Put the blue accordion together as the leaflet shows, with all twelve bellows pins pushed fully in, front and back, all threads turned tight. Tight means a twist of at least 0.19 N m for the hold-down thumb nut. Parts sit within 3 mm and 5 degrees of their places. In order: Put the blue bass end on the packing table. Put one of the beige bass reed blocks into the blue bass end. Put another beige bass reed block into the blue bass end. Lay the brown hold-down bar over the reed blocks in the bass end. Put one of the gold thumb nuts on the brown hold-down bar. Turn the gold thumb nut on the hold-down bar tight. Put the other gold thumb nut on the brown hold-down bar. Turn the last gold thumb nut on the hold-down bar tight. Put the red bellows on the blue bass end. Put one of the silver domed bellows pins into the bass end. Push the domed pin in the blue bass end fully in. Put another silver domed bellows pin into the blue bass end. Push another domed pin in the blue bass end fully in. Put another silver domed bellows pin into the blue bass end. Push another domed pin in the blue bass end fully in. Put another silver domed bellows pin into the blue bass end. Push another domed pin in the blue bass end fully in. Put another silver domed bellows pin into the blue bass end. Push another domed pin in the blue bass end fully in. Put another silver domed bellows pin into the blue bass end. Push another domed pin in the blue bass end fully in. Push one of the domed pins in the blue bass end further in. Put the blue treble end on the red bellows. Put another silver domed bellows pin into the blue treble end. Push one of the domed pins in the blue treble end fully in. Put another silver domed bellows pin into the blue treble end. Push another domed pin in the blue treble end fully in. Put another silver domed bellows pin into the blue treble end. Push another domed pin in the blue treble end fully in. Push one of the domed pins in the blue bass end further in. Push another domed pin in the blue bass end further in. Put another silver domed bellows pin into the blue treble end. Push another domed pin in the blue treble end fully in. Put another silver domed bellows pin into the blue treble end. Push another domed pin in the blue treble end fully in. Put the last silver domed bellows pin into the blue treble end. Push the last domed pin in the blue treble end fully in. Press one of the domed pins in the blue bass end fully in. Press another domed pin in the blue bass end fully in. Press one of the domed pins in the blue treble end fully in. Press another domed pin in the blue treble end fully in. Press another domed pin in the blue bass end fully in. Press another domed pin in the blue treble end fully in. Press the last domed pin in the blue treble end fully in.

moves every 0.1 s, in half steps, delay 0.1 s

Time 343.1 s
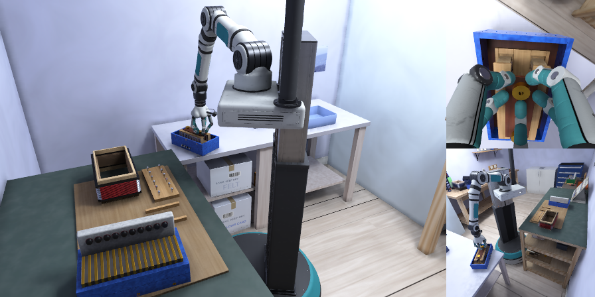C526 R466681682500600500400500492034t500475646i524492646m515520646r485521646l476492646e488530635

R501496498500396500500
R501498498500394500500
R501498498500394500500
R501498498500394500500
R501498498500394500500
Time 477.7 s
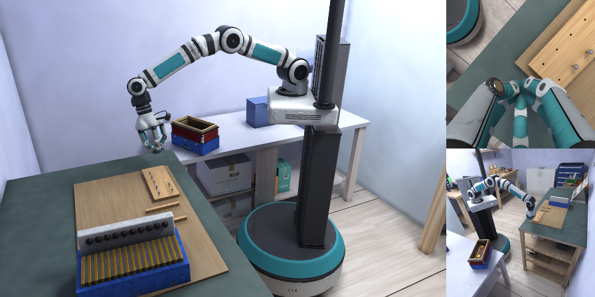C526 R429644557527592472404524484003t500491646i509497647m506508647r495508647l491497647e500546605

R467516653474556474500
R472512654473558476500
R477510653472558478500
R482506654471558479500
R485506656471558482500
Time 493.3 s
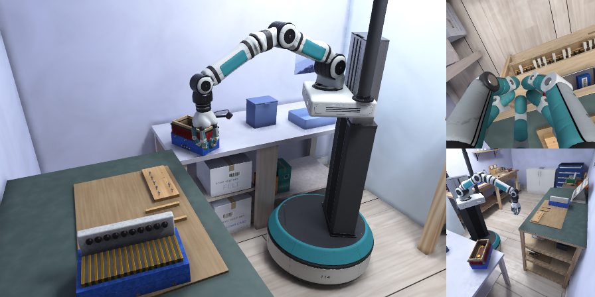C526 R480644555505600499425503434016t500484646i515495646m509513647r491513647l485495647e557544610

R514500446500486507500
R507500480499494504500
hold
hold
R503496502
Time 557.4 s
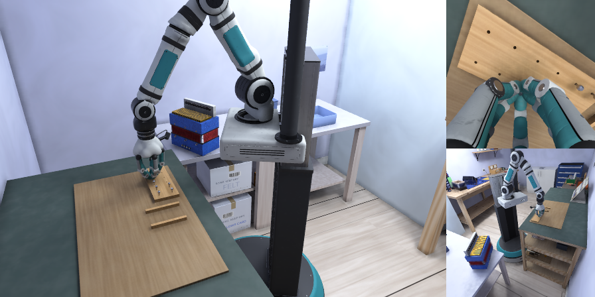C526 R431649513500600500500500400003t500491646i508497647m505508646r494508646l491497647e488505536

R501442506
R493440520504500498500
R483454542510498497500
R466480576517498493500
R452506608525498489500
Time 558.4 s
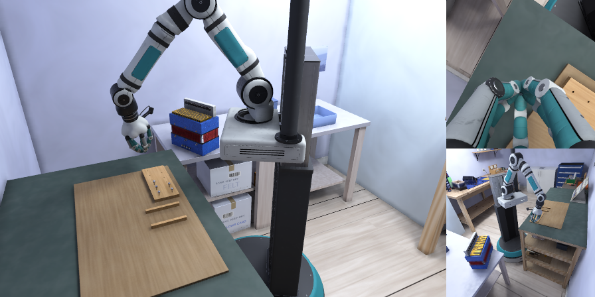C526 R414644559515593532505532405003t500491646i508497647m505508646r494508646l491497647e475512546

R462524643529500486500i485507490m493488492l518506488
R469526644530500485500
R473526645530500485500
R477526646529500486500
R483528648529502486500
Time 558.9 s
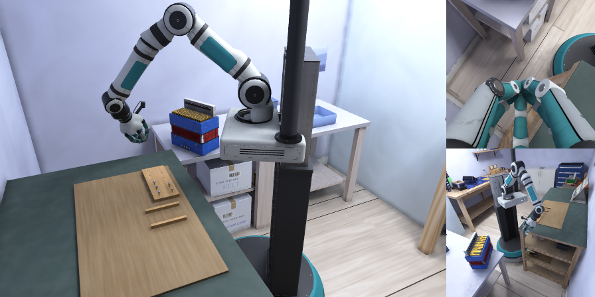C526 R407649594527581552510551415003t500491646i509497647m506508646r494508646l491497647e461523555

R491530648530502485500
R496530647530502485500
R503532647530502485500
R509534646530502485500
R517536645529502484500
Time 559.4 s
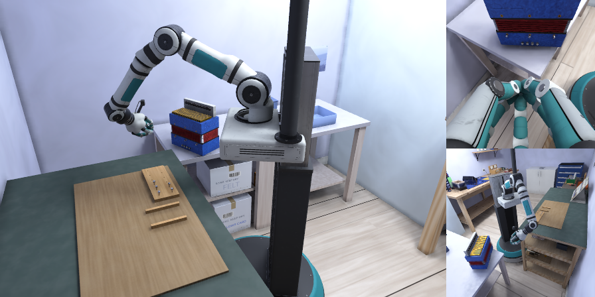C526 R406657633540560569517569430003t500491646i509497647m506508646r494508646l491497647e450542570

R526538643530502482500
R538540640532504483500
R545542633530504485500
R550538616524502487500
R549532594517500490500
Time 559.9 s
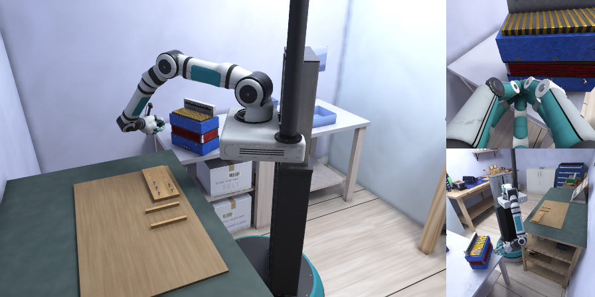C526 R417667673551532580527582449003t500491646i509497647m506508646r494508646l491497647e447572591

R536522563509500494500
R525514537
R513506516
hold
hold
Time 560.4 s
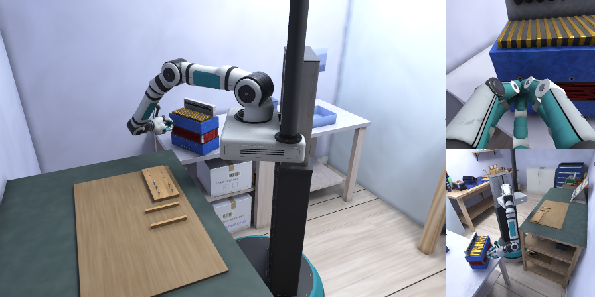C526 R422671682552528581529583452003t500491646i509497647m506508646r494508646l491497647e449578596

hold
hold
Rt500509495i484506489m492488492r510488491
R501498498
hold
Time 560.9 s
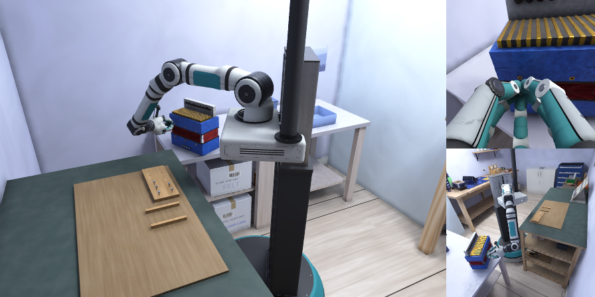C526 R422671682552528581529583453003t500491646i509497647m506508647r494508646l491497647e449578596

hold
R505500503504500498500t500508496i486506491m493490493r508490492l516505489
R507504507506500495500t500506497i487505492m494491494r507491493l515505491
R507506510506500495500i488505493m494492495r507492494l514504492
R507504510t500505497i489505493m495493495r506493495l513504492
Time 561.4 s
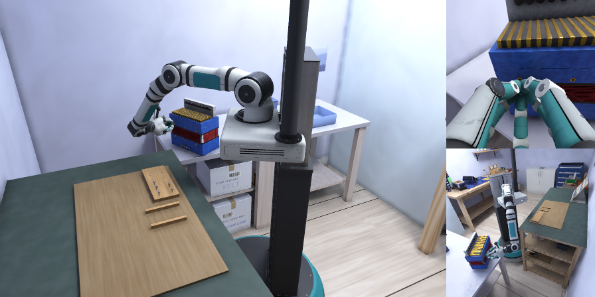C526 R423671684553524581531584455003t500491646i509497647m506508647r494509646l491497647e449582597

R507502507503500500500l512504492
R505498506i490505493r505493495
R504498505m495493496
R505498503t500504498r505494496l511503493
R505500503i490504494m496494496
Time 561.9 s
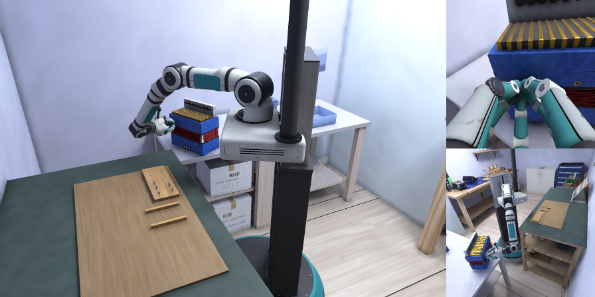C526 R424672686553523582532584456004t500491646i509497647m506509647r494509646l491497647e450583598

R505500503
hold
hold
hold
R503498502
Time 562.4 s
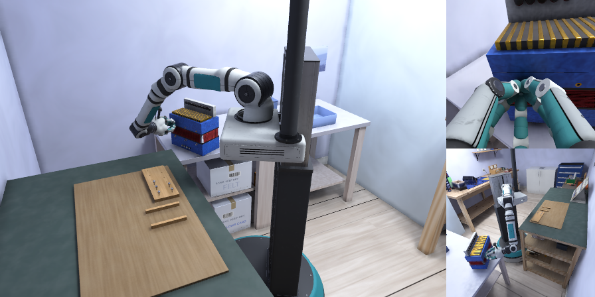C526 R425672686553523582532584456004t500491646i509497647m506509647r494509646l491497647e450583598

R505500506
R504502508
R504502508
R504502505
hold
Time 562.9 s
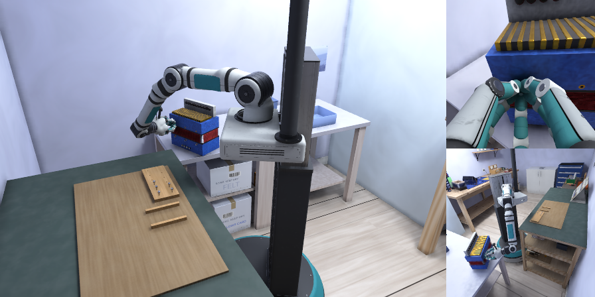C526 R425673688553523582532584456004t500491646i509497647m506509647r494509647l491497647e451584599

hold
hold
Rt500502499i495502497m498497498r502497498l505502497
R503500500t500499500i499500500m500499500r500499500l500501500
R503502500i501500500m500501500r500501500l499500500
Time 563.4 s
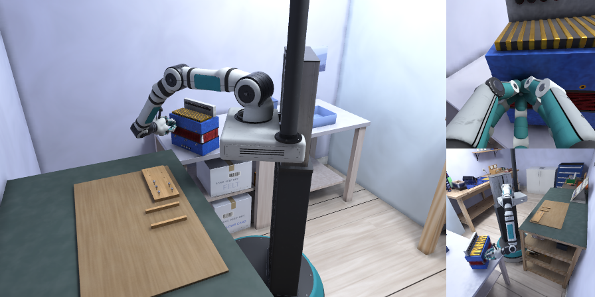C526 R425673688553523582532584456005t500490647i510497647m507509647r494510647l490497647e451584599

R501502498t500499500m500501500r500501500l499500500
R501502498i501500499m501501499r500501499
R501502498t500499499i501500499r499501499l499500499
Rt500495499i505499499m503504499r497504499l495498499
R500498497t500494500i506498500m502503500r498503500
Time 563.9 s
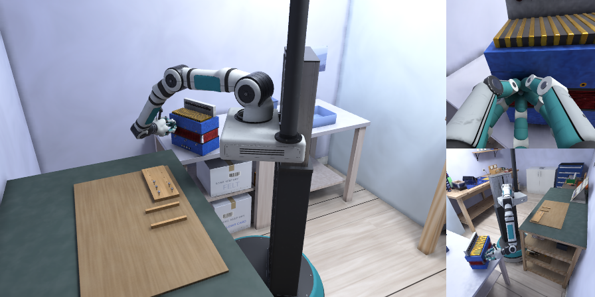C526 R425674688553523582532584456009t500488646i512496647m508510646r493511647l488497647e451585599

Rr498501500
Rt500499500i502499500l499499500
Rt500501500i499500500
Rt500501500
R501498498
R493498490499500502500
R483498478495500504500
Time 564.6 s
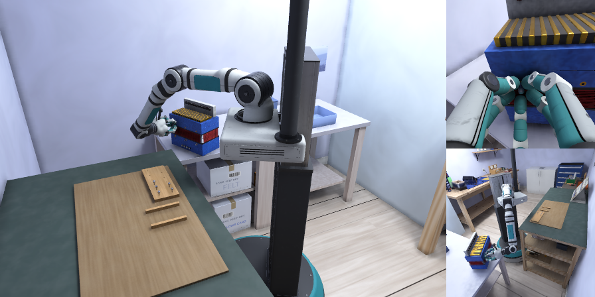C526 R425674688553523582532584456016t500484646i515495647m509513646r490513646l485495647e451585599

R481500479494500505500
R485504487495500504500
R491512499
R494514505499500502500
R500510510
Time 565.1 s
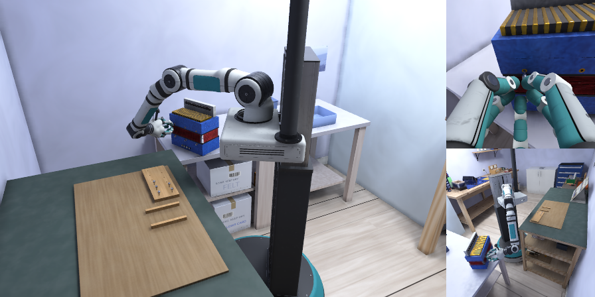C526 R420676684552527581529583453016t500484646i515495647m509513646r490513646l485495647e449587597

R506504512
R509498511
R505494511
R505494511
R507496507
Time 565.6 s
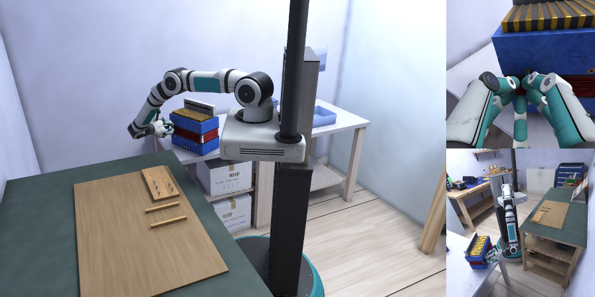C526 R421677688552528581529583453016t500484646i515495647m509513646r490513646l485495647e450588598

R507496505
hold
hold
R495496489
R487490476i502499500
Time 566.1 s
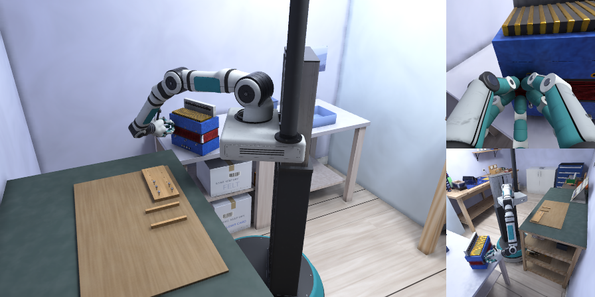C526 R422677688552528581529583453016t500484646i514495646m509513646r490513646l485495647e450587598

R475482460i501500500
R465472446499500502500
R454454430494498508500
R446438417491498513500
R442424402487498518500
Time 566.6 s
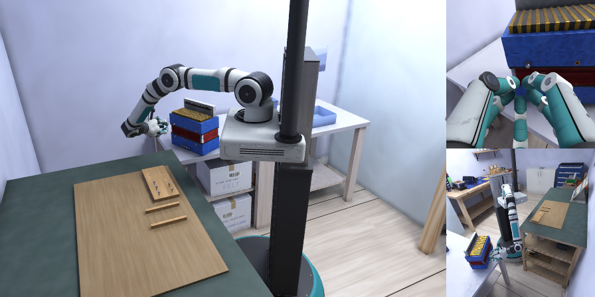C526 R412669675550532581526583451016t500484646i516495646m509513646r490513646l485495647e446576590

R443420391485498521500
R451420382481498523500
R462426375479498522500
R472434367479498522500
R480442363478498521500
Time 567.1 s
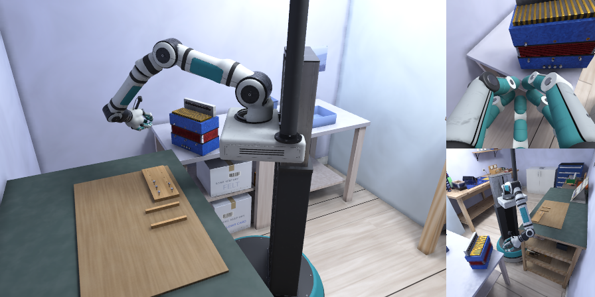C526 R398650644539552576512579440016t500484646i516495646m509513646r490513646l485495647e448548573

R489450360476498520500
R499456357474498519500
R507464355474498519500
R514470356473496518500
R523478354471498516500
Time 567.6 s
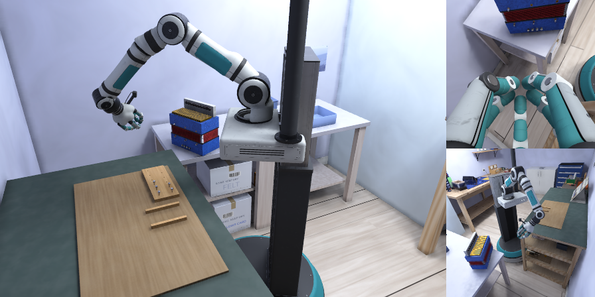C526 R396640606525573564501566425016t500484646i516495646m509513646r490513646l485495647e459526557

R530484354472498515500
R538490357471498514500
R542494358471500514500
R548498360469500512500
R554502362470500511500
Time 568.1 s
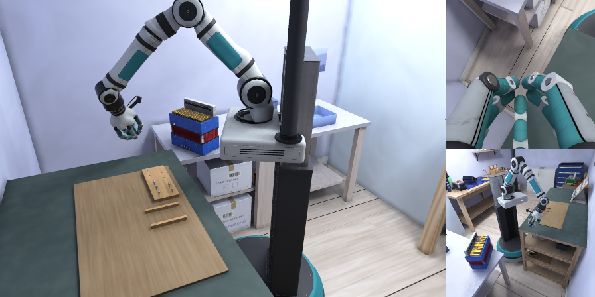C526 R404637566513589545495546411016t500484646i516495646m509513646r490513646l485495647e473513545

R559506365469502510500
R562510368469504510500
R567514368469504510500
R572516372470504508500
R575518377468506507500
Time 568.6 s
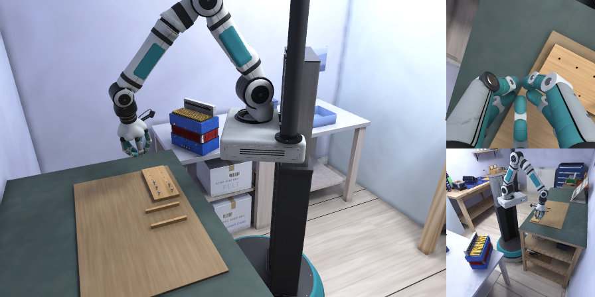C526 R417640533505597523491523403016t500484646i516495646m509513646r490513646l485495647e484507539

R576520387469508505500
R563516412478508504500
R543510442483506503500
R522506472
hold
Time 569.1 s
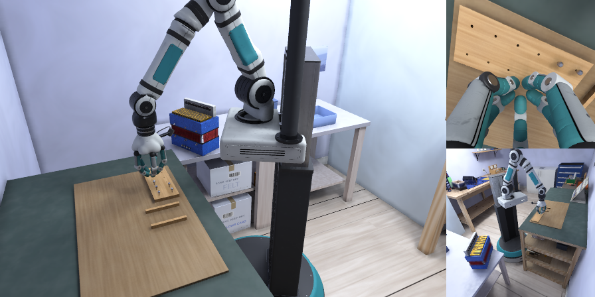C526 R433644506500600502485502401016t500484646i516495646m509513646r490513646l485495647e492504535

hold
R502498501
hold
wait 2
R502498504
hold
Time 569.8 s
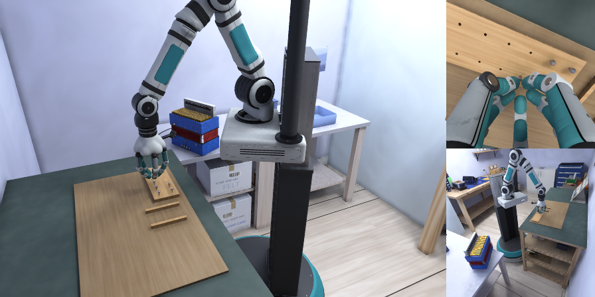C526 R434645505500600500484500401016t500484646i516495646m509513646r490513646l485495647e493504535

hold
hold
R503512502
R503526502
R502530501
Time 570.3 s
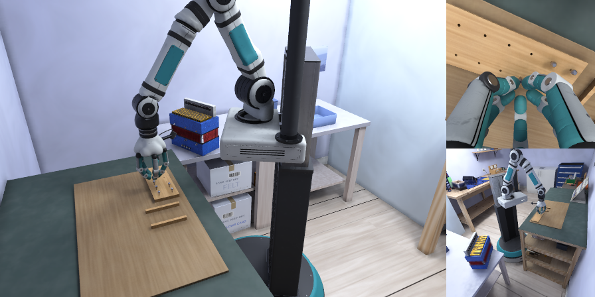C526 R435647505500600500484500401016t500484646i516495646m509513646r490513646l485495647e491505534

R502526501
R503518502
R502508504
R500502503
hold
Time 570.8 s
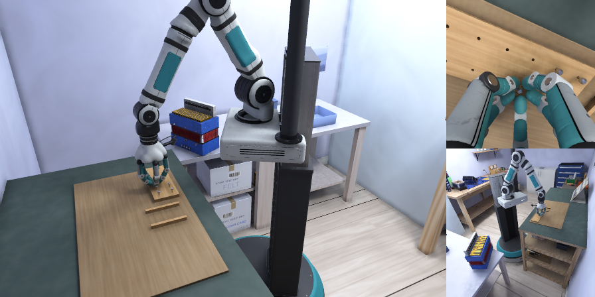C526 R434652505500600500484500401016t500484646i516495646m509513646r490513646l485495647e488506532

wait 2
Rt500503500i497501500m498498500r502498500l503501500
Rt500505500i496501500m498497500r503497500l505502500
R503496500i495501500m497496500r503496500
Rt500505500i495501500m497496500r503496500l505502500
R503498502t500505500i495501500m497496500r503496500l506502500
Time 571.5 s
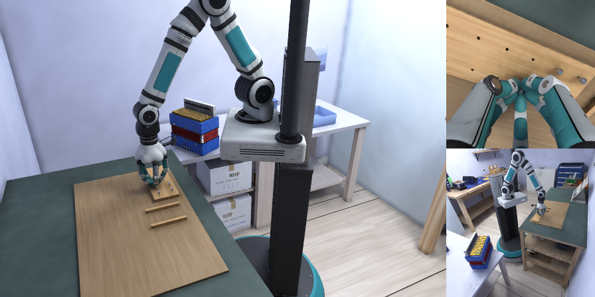C526 R434652505500600500484500401009t500488647i512496647m507510647r493510647l488496647e488507532

Rt500505500i494502500m497495500r503495500l506502501
Rt500501499i493502501m499499499r501498499l506502501
Rt500504498i495502497m497495497r503495497l506502496
R502500501t500508494i489504491m493490492r507491492l513504490
Rt500512492i484506486m490486489r510486489l518506485
